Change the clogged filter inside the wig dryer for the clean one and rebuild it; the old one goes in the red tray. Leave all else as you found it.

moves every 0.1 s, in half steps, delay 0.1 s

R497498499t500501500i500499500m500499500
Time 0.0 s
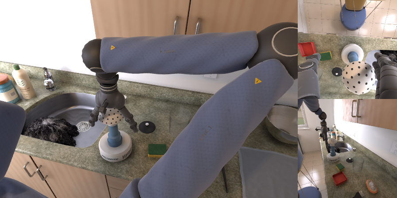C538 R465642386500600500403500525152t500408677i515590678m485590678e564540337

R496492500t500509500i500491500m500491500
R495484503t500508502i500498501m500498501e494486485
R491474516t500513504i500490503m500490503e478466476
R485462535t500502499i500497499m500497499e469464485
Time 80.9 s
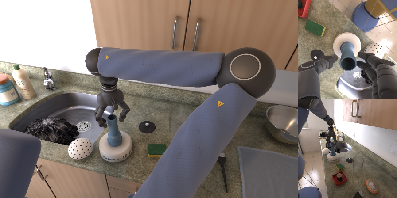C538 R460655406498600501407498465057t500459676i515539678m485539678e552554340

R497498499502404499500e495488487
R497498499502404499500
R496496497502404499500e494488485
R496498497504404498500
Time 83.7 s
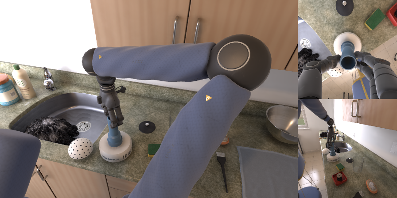C538 R459656407500600500560500420034t500471676i515528678m485527678e544546335

R499498498499594498500e511516512
R499498498499594498500
R500498496501596497500e513516511
R500498496502596499500
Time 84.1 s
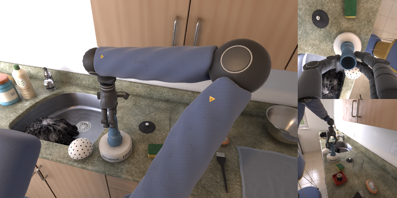C538 R459656407500600500483500401034t500471676i515528678m485526678e546549338

R500498496500596500500e516516512
R500498496497594499500
R500498496499594498500e509514513
R499498494499594498500
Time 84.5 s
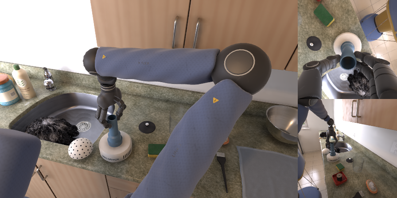C538 R460656407500600500422500437034t500471676i515528678m485527678e549552341

R499498494500594500500e511516512
R497498495500594500500
R496498493499596498500e508514511
R497498495499596498500e508514511
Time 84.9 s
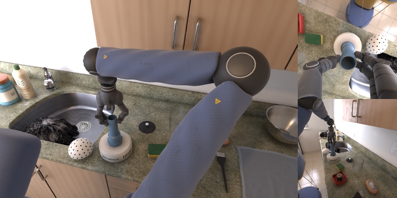C538 R460656407500600501400500504034t500471676i515528678m485527678e551555343

R494498494499594498500
R494498494500594500500e511516512
R494498494500594500500e509514509
R494498494498588501500e507514510
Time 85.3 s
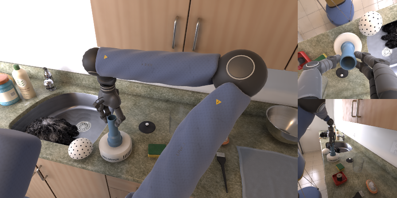C538 R460656406500600500421500562034t500471676i515528678m485527678e552558345

R495498496498554501500
R495498496500520500500
hold
hold
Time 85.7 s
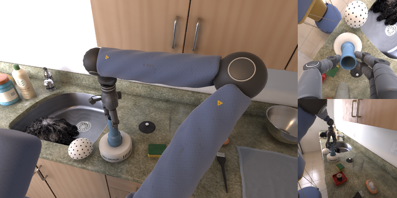C538 R460656406500600500463500593034t500471676i515528678m485527678e553559347

R497498499498502501500t500513496i500490497m500491497e498496496
R498498501498506501500t500504499i500497499m500497499e495490491
R497498499500506500500t500499500i500501500m500501500
R497498499500498500500t500498500i500502500m500502500
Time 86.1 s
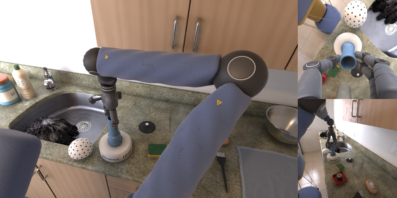C538 R460656406500600500464500593034t500471676i515528678m485527678e552558345

R498498501500478500500t500497500i500503500m500503500e492486486
R497498499500454500500t500496500i500504500m500504500
R496496497500430500500t500490500i500509500m500510500e495488487
R497498499500414500500t500492500
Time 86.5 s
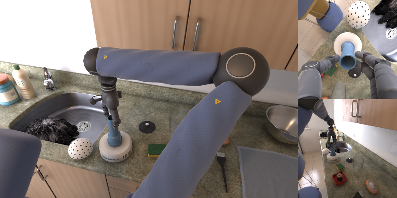C538 R460656407500600500455500589040t500468676i515531678m485530678e551555343

R497498499500408500500t500495500i500505500e495488487
R497498499500406500500
R496496497501404502500e495488487
R498498496501406502500
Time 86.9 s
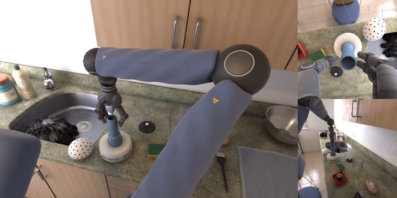C538 R460656407500600500410500544056t500460676i515539678m485538678e549552341

R498498496500408500500e495488487
R497498499500410500500e497496495
R496498500500412500500
R497498499500410500500
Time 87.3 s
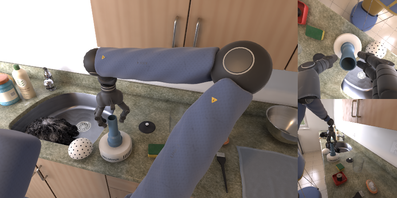C538 R460656406500600500403500475057t500460676i515539678m485539678e547550338

R499498498501406502500
R496496497501406502500
R496496497502406499500e492486486
R496498497502406499500
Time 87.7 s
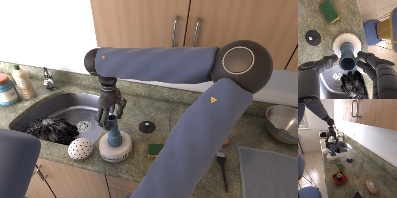C538 R460656407500600499441499419057t500460676i515539678m485539678e547549337

R496498497500406500500e492486484
R499498498500406500500
R497498499501404502500e492486484
R497498499501406502500
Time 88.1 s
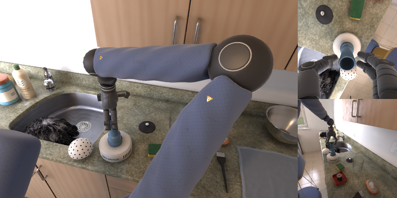C538 R460656406500600500509500400057t500460676i515539678m485539678e543545334

R496498497500406500500
R496498497500404500500e488488486
R497498499500404500500
R499496498500406500500e489486483
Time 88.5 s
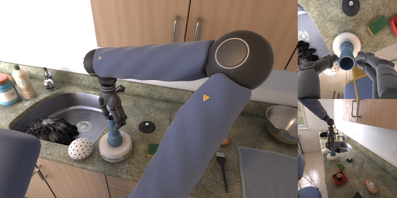C538 R460656407500600500579500438057t500460676i515539678m485539678e540542331

R496496497501406502500
R496498497501406502500e489486483
R497498499500430500500
R497496499500470500500
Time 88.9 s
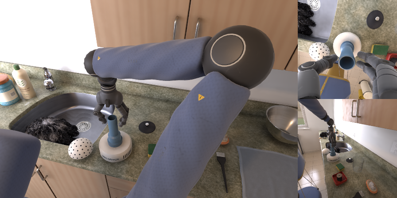C538 R460656406500600500600500505057t500460676i515539678m485539678e537538327

R497498499
hold
Ri500499500m500499500
R495498498502504499500t500509500i500491500m500491500
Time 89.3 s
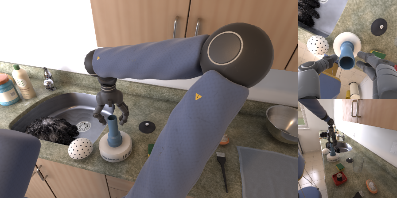C538 R460656407500600500598500518057t500460676i515539678m485539678e536538327

R490498498502506499500t500512500i500488500m500488500e508512516
R490498498500506500500t500512500i500488500m500488500e512514518
Rt500512500i500488500m500488500e508510511
Rt500503499i500497499m500498499
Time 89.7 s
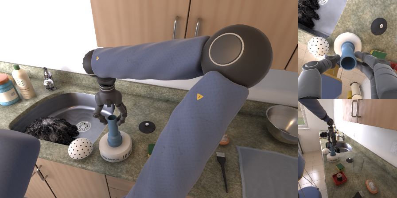C538 R459656407500600500599500515037t500470676i515529678m485529678e538539329

Rt500514495i500490496m500490496
R495498498500514500500t500524489i500482492m500482492e513514516
R496498500500536500500t500528488i500478492m500478492
R497498499500560500500t500528488i500476492m500476492
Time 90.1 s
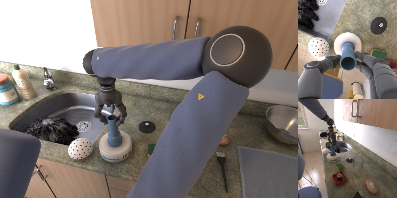C538 R459656407500600500599500513033t500472676i515527678m485528678e539540330

R497496499499582498500
R497496499499594498500
R497496499500596500500e515518515
R497496499500596500500
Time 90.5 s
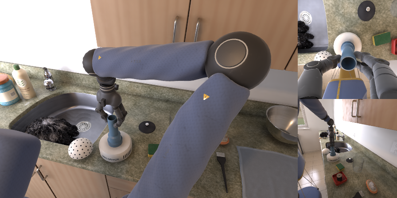C538 R459656407500600500590500455032t500473676i515527678m485527678e542544334

R497496499502596499500
R497496499501596497500e512516514
R497496499499598498500
R497496499500596500500e514516513
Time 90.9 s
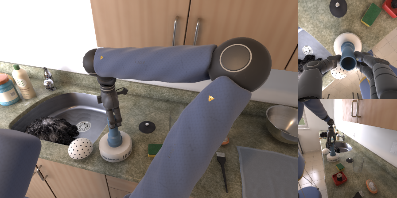C538 R459656407500600500546500411032t500473676i515527678m485527678e545547337

R499496498500592500500
R499496498500590500500e506506503
R497498499500592500500e502500499
R496498497499594498500
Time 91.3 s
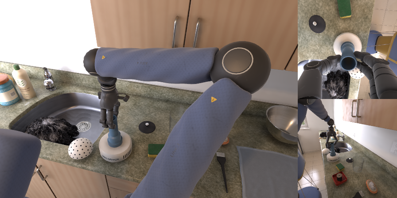C538 R460657407500600500468500405032t500473676i515527678m485527678e547550339

R496500497499596498500e513516511
R496500497500598500500
R496500497502596499500e516518512
R496502497499596498500
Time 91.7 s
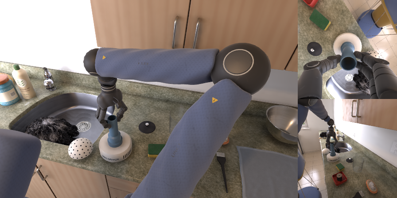C538 R460657407500600500413500450032t500472676i515526678m485527678e549552341

R496502497499588498500e509516513
R497502499500574500500
R496502497502560499500e507508505
R497502499499550498500e498494496
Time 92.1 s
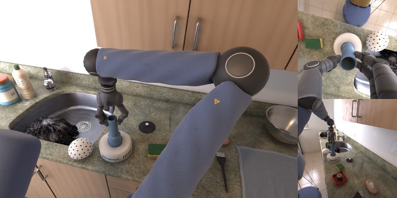C538 R460657407500600500401500513032t500472676i515526678m485527678e551555343

R496502500499542498500
R497502499500536500500
R499498498500498500500
hold
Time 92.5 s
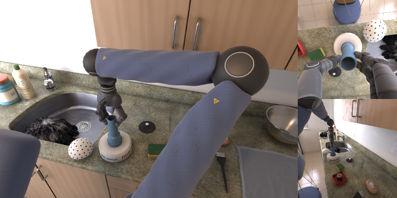C538 R460657407500600500410500543032t500472676i515526678m485527678e550555343

hold
hold
hold
R496498500t500524491i500480493m500481494
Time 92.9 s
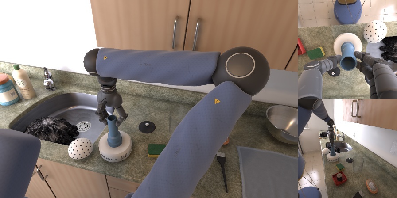C538 R460657407500600500407500537032t500473676i515527678m485527678e551555343

R494498501t500510497i500491498m500492498
Rt500499500i500501500m500501500
R496496500t500499500i500502500m500502500
R496486500t500498500i500503500m500503500
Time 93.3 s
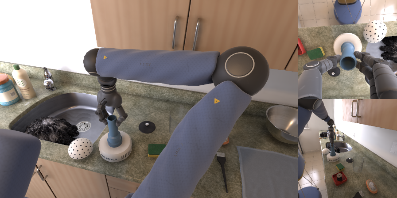C538 R460657407500600500407500537033t500471676i515527678m485527678e550554343

R495474498t500497500i500504500m500504500e495488487
R494466497t500490500i500511500m500510500
R492468493t500479499i500518499m500518500
R477492487t500474500i500524500m500524500
